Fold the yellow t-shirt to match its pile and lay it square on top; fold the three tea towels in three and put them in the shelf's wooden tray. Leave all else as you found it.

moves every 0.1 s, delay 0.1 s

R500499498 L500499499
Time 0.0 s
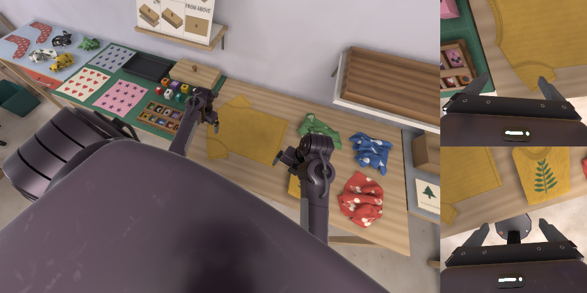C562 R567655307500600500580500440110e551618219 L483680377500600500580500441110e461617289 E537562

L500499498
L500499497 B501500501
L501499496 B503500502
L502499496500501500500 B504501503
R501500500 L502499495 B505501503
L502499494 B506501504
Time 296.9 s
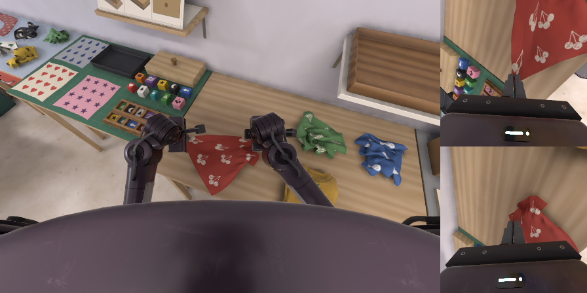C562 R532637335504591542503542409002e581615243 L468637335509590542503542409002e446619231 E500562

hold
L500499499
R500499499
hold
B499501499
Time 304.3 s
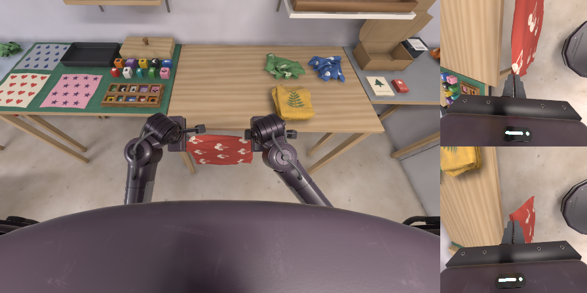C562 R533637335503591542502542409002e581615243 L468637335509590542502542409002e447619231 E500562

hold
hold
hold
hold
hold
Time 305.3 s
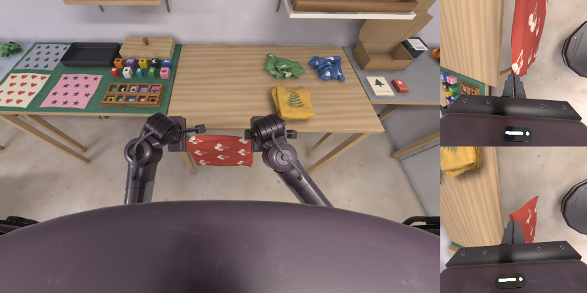C562 R533637335503591542502542409002e581615243 L468637335509590542502542409002e447619231 E500562

hold
hold
hold
hold
hold
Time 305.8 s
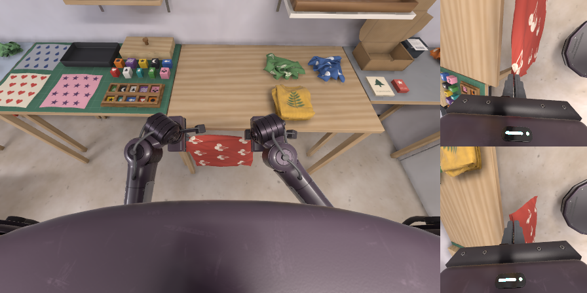C562 R533637335503591542502542409002e581615243 L468637335509590542502542409002e447619231 E500562

hold
hold
R500504500498500500500 L500504500498500500500
R500509501496500500500 L500509501496500500500
R499513502494500500500 L500513502494500501500
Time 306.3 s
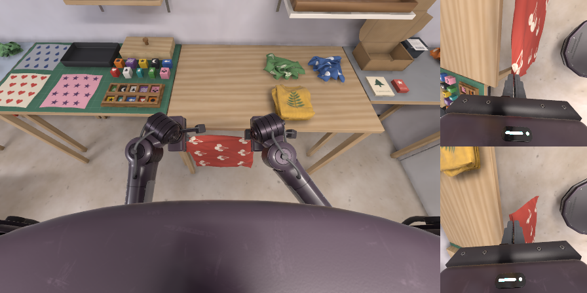C562 R533638335503591540502540408002e580616243 L468638335509591540502540408002e447619232 E500562

R499515502493501501500 L499515503493500501500
R500516503493501501500 L499517503493501500500
R500518502492500500500 L500517503492501500500
R500519503492500500500 L500518502492500501500
R500519503491501501500 L500519503492500501500
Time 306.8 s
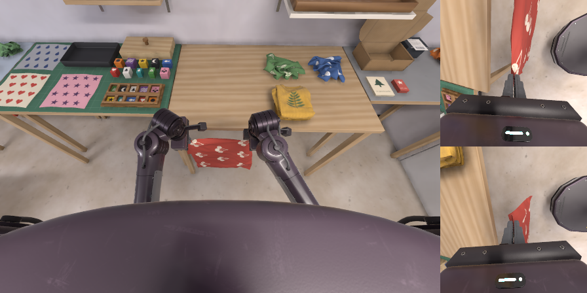C562 R532647337503596527501527404002e570618244 L468647337509596527501527404002e453619237 E500562

R500518503491500501500 L499519503491500501500
R500518503492500500500 L499518503491500501500
R500517503493500500500 L500516503493500501500
R500515502493500500500 L500515502493500501500
R500513502494501501500 L500513501494500500500
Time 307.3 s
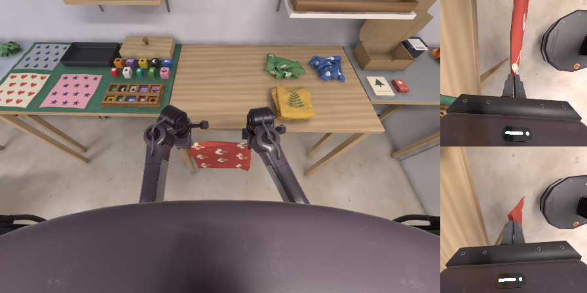C562 R532658339502599511501511401002e561619248 L468658339507599511501511401002e454618245 E500562

R500511501495501500500 L500510502495500500500
R500505500497500500500 L499505500
L500501499
hold
hold
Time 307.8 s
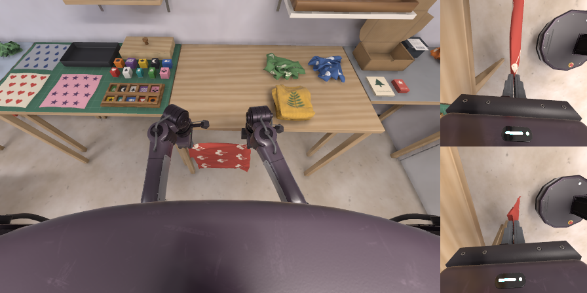C562 R532662340502600505500505400002e558618251 L468662340507600505501505400002e455618249 E500562

hold
hold
hold
B502500500
B507500500
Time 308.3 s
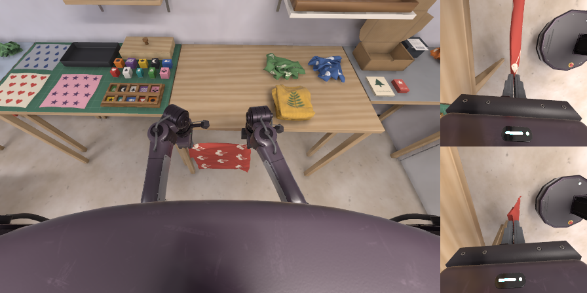C562 R532662340502600505500505400002e558618251 L468662340507600505501505400002e455618249 E500562

B513500500
B519500500
B525500500
B531500500
B536500500
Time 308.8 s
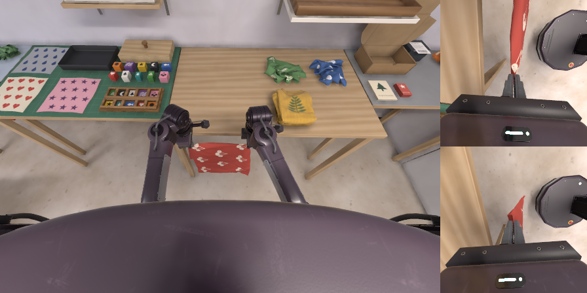C562 R532662341502600505500505400002e558618250 L468662340507600505501505400002e455618249 E500562

B540500500
B543500501
B547500501
B550500500
B552500500
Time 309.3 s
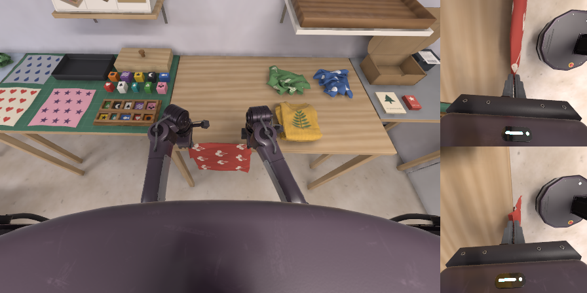C562 R532662340502600505500505400002e558618249 L468662340507600505501505400002e455618247 E500562

B553500500
B554500500
B554500500
B553500501
B552500501
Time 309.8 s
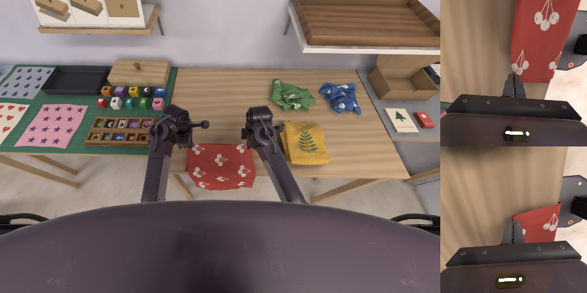C562 R532662340502600505500505400002e558618248 L468662340507600505501505400002e455618246 E500562

B550500500
B547500500
B543500500
B540500500
B535500500
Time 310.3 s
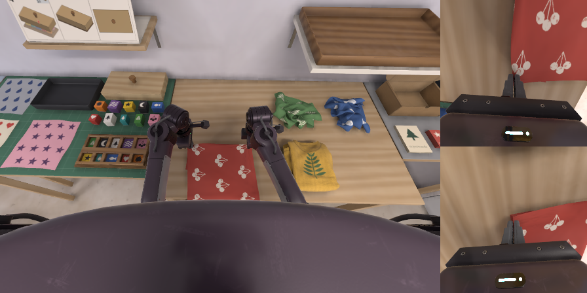C562 R532662340502600505500505400002e558618248 L468662339507600505501505400002e455618246 E500562

B530500501
B525500501
B520500500
B513500500
B507500500
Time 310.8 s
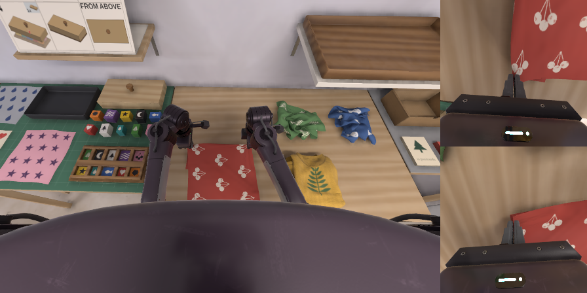C562 R532662339502600505500505400002e558618250 L468662339507600505501505400002e455618247 E500562

hold
hold
hold
hold
hold
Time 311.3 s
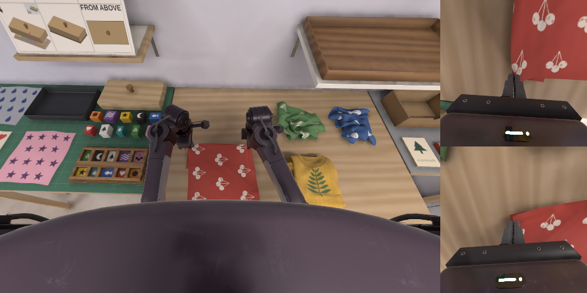C562 R532662340502600505500505400002e558618251 L468662340507600506501505400002e455618249 E500562

hold
hold
R500499498 L500499498
hold
hold
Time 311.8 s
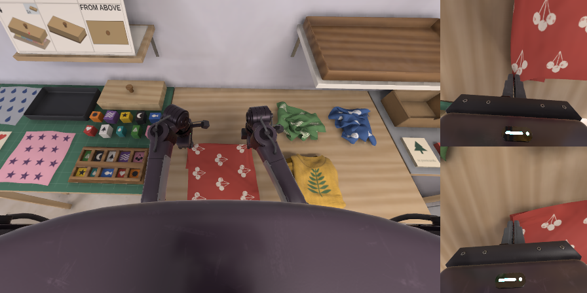C562 R532662340502600505500505400002e558618251 L468662340507600505501505400002e455618249 E500562

hold
R500494500502500500500 L500494500502500500500
R500487500504500500500 L500488500504500500500
R500484499505500500500 L500484500505500500500
R500483500506500500500 L500483500506500501500
R500481502507500501500 L500481501507500501500
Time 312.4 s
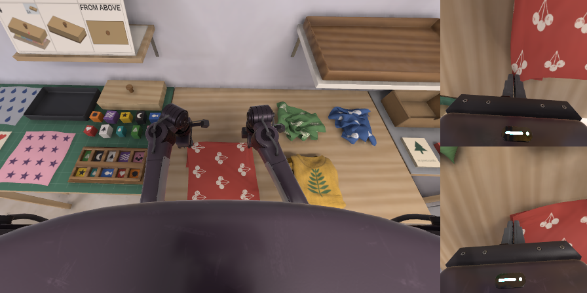C562 R532657340502599510500510401002e560619250 L468657340507599510501510401002e455618247 E500562

R500480502507500501500 L500480502507500500500
R500479502507500500500 L500478503507500500500
R500477503508500500500 L500477503508500500500
R500475504509500500500 L500476503508500501500
R500473504509500501500 L500474503508500501500
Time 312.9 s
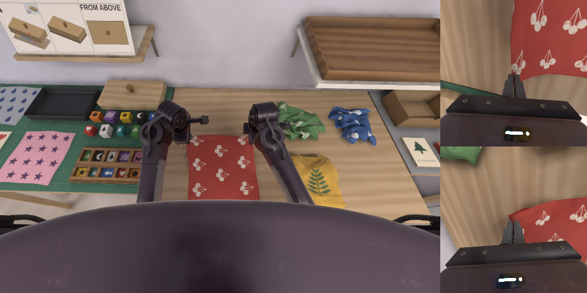C562 R532646342501597524500524403002e564618248 L468646342506597524501524403002e453619245 E500562

R500471504509500501500 L500471504509501500500
R500470504510500500500 L499470505510501500500
R500469506511500500500 L499469506511500500500
R500467507511500500500 L500467507512500500500
R500464508512500500500 L500464509512500500500
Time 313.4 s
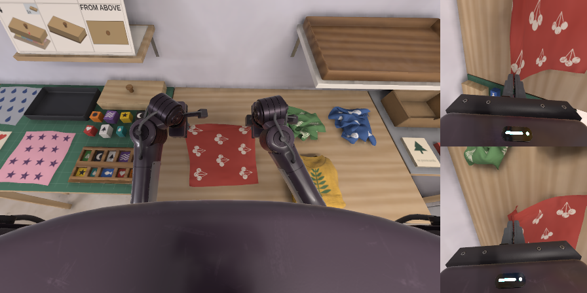C562 R532630345500591541500541409002e570617249 L468631345505591541500541409002e450619244 E500562

R500462510513500500500 L500463510512500500500
R500463510512500500500 L500462510512500500500
R500462510512500500500 L500461510513500500500
R500461510513500500500 L500461510513500500500
R500461510513500500500 L499461509513500500500
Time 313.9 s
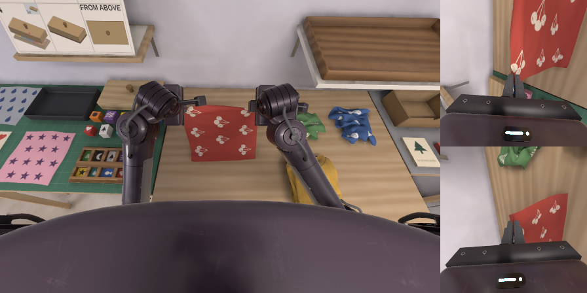C562 R532610350500579561500561421002e578614256 L469610350505579561500561421002e445619249 E500562

R500461509512500500500 L499462509512500500500
R500462509511500500500 L500462509511500500500
R500462509510500500500 L500462509510500500500
R500462509510500500500 L499462509510500500500
R500462508510500500500 L499462509510500500500
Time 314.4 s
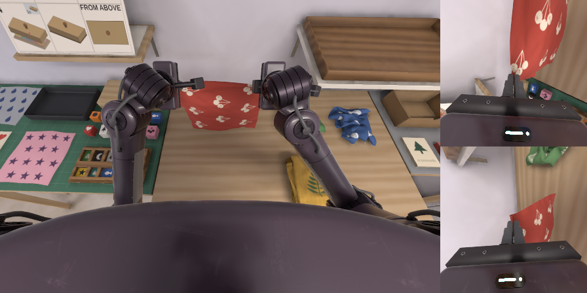C562 R532589356500564577500577436002e584609266 L468589356505564576500576435002e441617258 E500562

R500462508510500500500e499492516 L499462508510500500500
R500463508510500500500e499492516 L500463507510500500500
R499464507510500500500e500491516 L500464507510500500500
R499465506510500500500e501490516 L499465507510500500500
R500467506509500499500e501490515 L499467507509500500500
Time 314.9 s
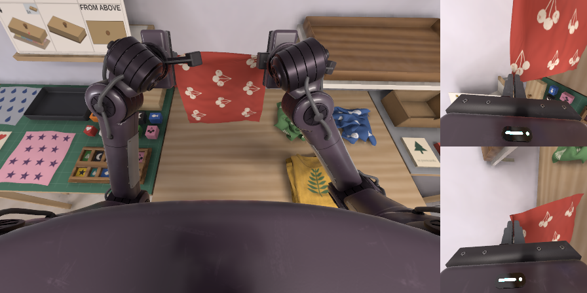C562 R532569361500549587500587451002e585604275 L468569361505549587500587451002e439613269 E500562

R500469506508500500500e499491514 L500468506508500500500
R500470505507500500500 L500470505507500500500
R500471504506500500500 L500471504506500500500
R500472504505500500500 L499472504505500499500
R500474504505500500500 L499474504505500499500
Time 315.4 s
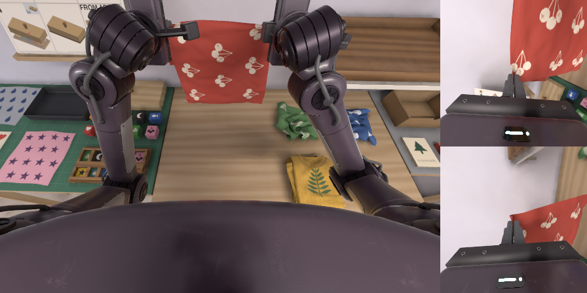C562 R532552365500537593500593463002e584599283 L468552365505537593499593463002e438608278 E500562

R500476504505500500500 L500476504505499500500
R500476503505500500500 L500476503505499500500
R499477503505500500500 L499477502505500500500
R499480502504500500500 L499479502505501500500
R500481502504500500500 L499481502504500500500
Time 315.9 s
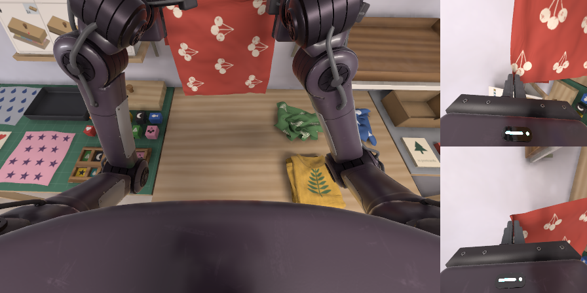C562 R532539368500528596500596472002e581594289 L468539367505529596500596471002e439602286 E500562

R500482502504500500500 L500483501504500500500
R500484501504500500500 L500484501504500500500
R500485500503500500500 L499485501503500500500
R500487500503500500500 L499487500502500500500
R500492500 L500492499502500500500
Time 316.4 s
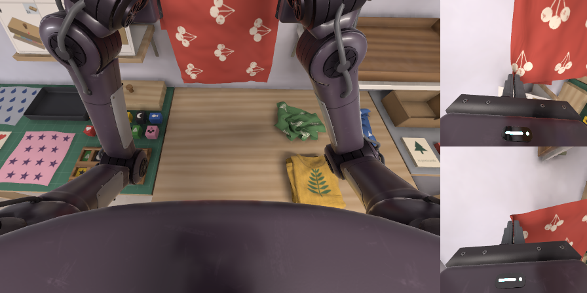C562 R532530369500522597500597478002e580591293 L468530369505522597500598478002e439598291 E500562

L500497499
hold
hold
hold
hold
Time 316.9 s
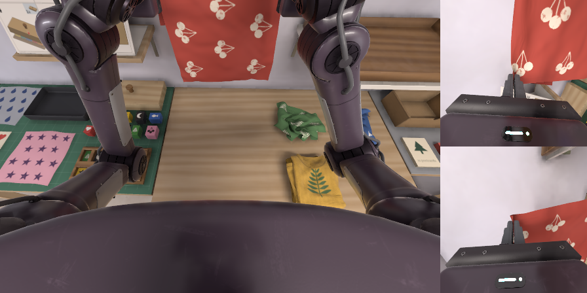C562 R532528369500521598500598479002e579590294 L468528369505521598500598479002e439597292 E500562

L500499498
R500500497
hold
R500499498
L499498498
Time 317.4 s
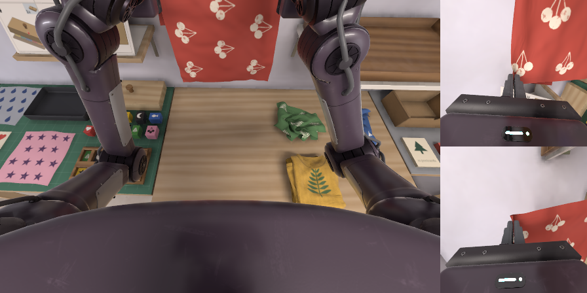C562 R532528369500521598500598479002e580590294 L468528369505521598500598479002e439597291 E500562

hold
hold
R500496499 L500497498
R500491499e497493500 L500491498e498490501
R500484498e499485499 L499484499e497483500
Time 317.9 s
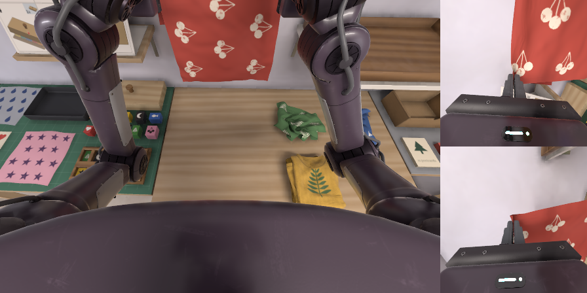C562 R532528369500521598500598479002e579590294 L468528369506521598500598479002e439597292 E500562

R500478497e498480500 L499478498e499478501
R500474498e495478503 L500474497e502476503
R500474499e496478503 L500474498e501476504
R500478499e498480501 L499478499e497478502
R499480499e499481500 L499480499e495479500
